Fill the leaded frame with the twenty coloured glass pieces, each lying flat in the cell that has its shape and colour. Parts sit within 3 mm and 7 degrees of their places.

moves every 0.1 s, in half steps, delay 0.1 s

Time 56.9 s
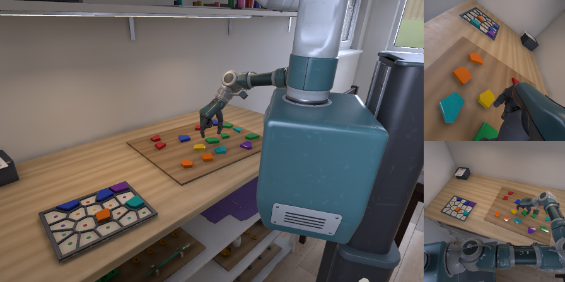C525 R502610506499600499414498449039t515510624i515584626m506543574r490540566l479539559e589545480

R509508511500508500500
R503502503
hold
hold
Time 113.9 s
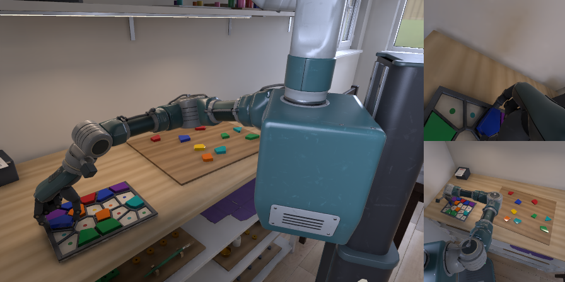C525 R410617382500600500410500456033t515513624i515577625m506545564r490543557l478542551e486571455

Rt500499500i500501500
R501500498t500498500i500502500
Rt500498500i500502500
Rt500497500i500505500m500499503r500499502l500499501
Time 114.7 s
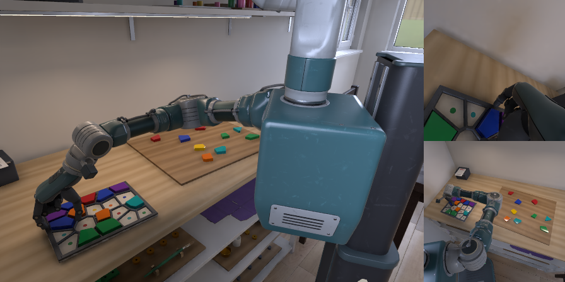C525 R410617382500600500410500456040t515509625i515584625m506544570r490541560l478539555e486571455

R506454502500504500500t500503500i500497500r500499505l501500504
R524450525500512500500t500505500i500496500e514468527
R542460553501520498500e536474548
R558474574501526498500t500502500i500497500l500500501e557484563
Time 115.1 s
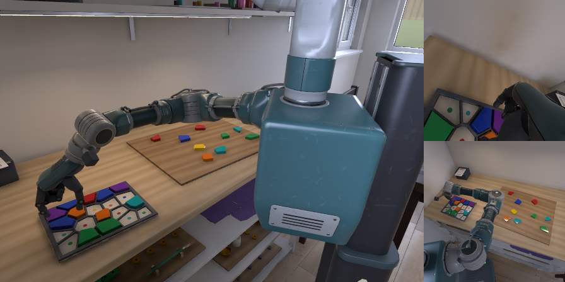C525 R413609385500600500408500461035t515512625i515581625m506544574r490540565l479539559e487567458

R564486582500528500500t500506499i500493499m500500498r500500498l500500499
R569494586502528501500t500499500i500499500m500500501r500500501l500500501
R569498586501528498500t500499500i500502500m500500501r500500501
R569500586501528498500t500498500l500500501
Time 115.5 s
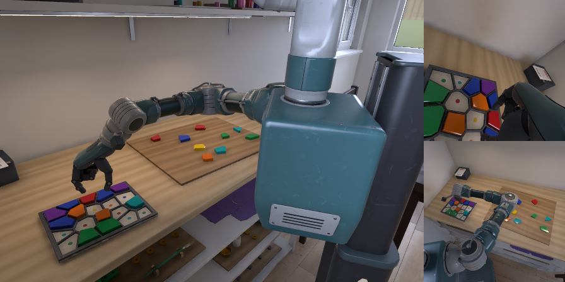C525 R427607404499600500402499480030t515515624i515577625m506544574r490540565l479539559e501565471

R569500586501528498500
R570500587501528498500
R568500588501528498500e597482540
R568498588500528500500e601478532
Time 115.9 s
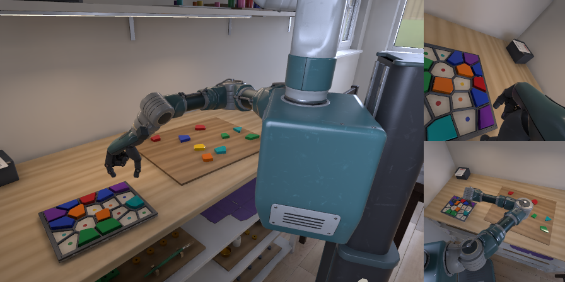C525 R441607423500600500400500501033t515514624i515580625m506544575r490540566l479539560e521564482

R569498586500528500500e603472526
R569500586501528498500
R569498586501528498500
R569498586501528498500
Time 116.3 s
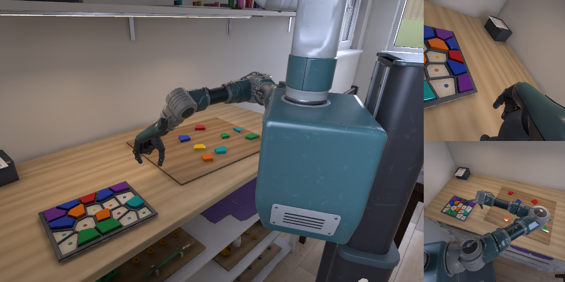C525 R456607442500600500402500522033t515514624i515580625m506544575r490540566l479539560e542559488

R569500586501528498500
R568498588500528500500
R568498588500528500500
R569498586502528501500
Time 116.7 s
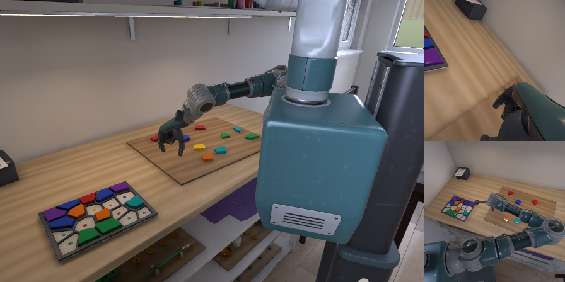C525 R470607461500600500409500542033t515514624i515580625m506544575r490540566l479539560e565552488

R569500586503528500500
R569500586501528498500
R568498588500528500500e577474468
R569498589500528500500
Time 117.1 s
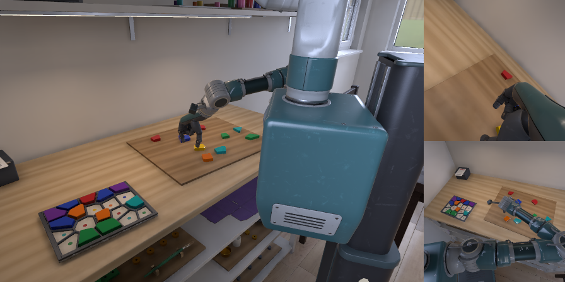C525 R484607480500600501420500560033t515514624i515580625m506544575r490540566l479539560e583545482

R570498587501530498500
R569500586503530500500
R568498588502528501500
R568498588500528500500
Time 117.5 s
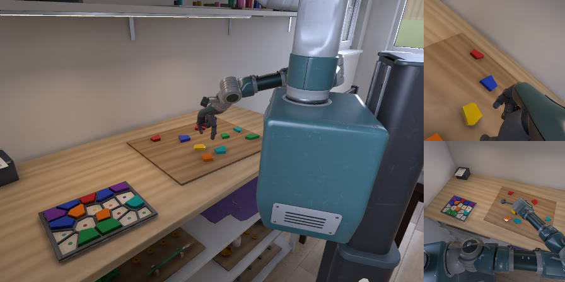C525 R499607499499600501434499575033t515514624i515580625m506544575r490540566l479539560e595540475

R569498586501528498500e528492479
R569500586503528500500e523500482
R568500588502528501500
R568502588500528500500
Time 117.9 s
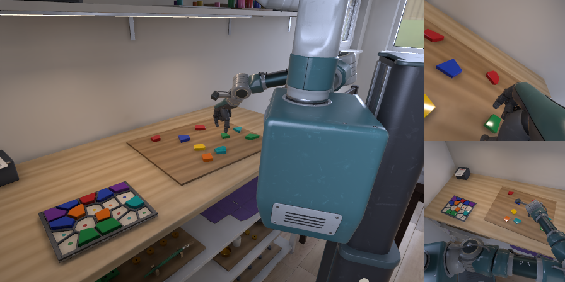C525 R513607518500600501451499587033t515514624i515580625m506544575r490540566l479539560e602537470

R567506585501528498500
R558512574503526500500
R548516561503522500500
R534516544500516500500
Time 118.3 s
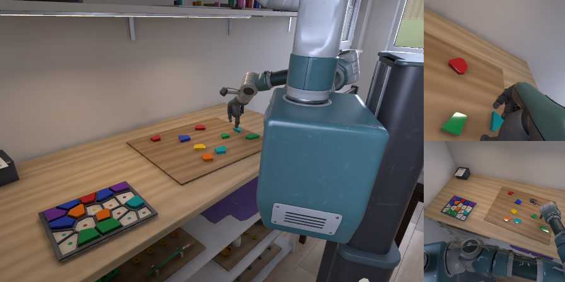C525 R527609535499600501469499595033t515514624i515580625m506544575r490540566l479539560e603536469

R522516526500510500500
R511508512
R503502503503502500500
hold
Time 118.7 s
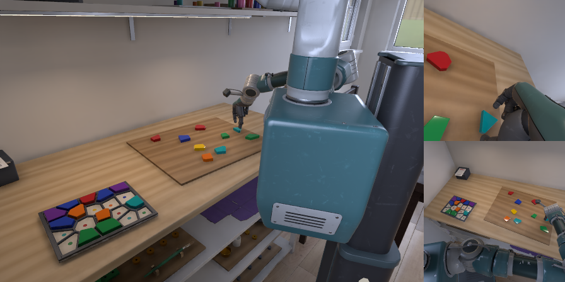C525 R531612541499600501475499597033t515514624i515580625m506544575r490540566l479539560e602537470

hold
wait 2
R497498497
hold
hold
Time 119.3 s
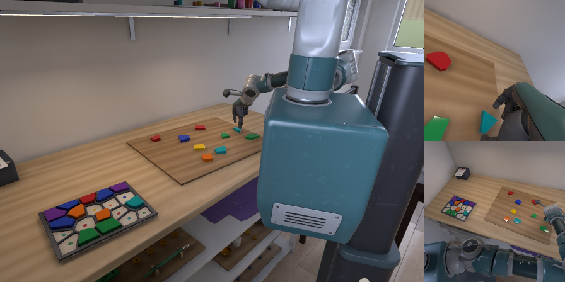C525 R530612541499600502475498597033t515514624i515580625m506544575r490540566l479539560e602537470

hold
R506512502
R512528507499500502500t500503500i500497500
R510532506t500506500i500495500e495514506
R503526503
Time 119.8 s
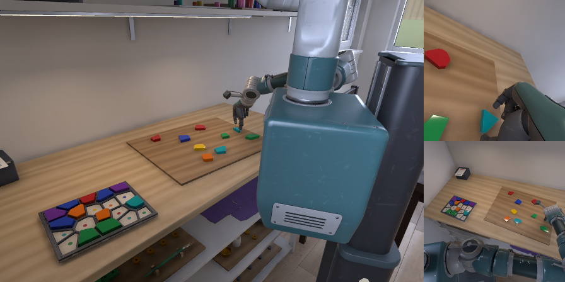C525 R532615542499600501475499597032t515514624i515579625m506544575r490540566l479539560e602537471

R498516499t500504500i500495500
Rt500503500i500495500
Rt500503500
Rt500503500i500496500
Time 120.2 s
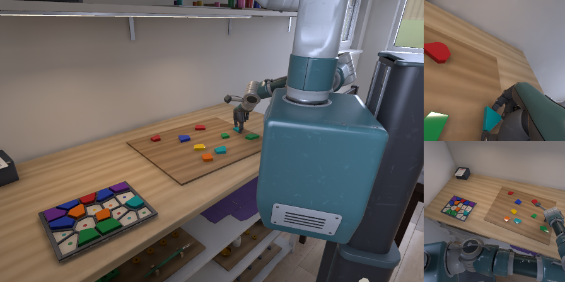C525 R532619542499600501475499597024t515520624i515573625m506544574r490540566l479539560e601539471

R500500497t500499500i500499500
Rt500503499i500496499m500500499r500500499l500500499
R500496497t500508498i501491498m500500497r500500497l501500497
R500476497t500510498i501490498
R497456495502498501500m500500497r500500497
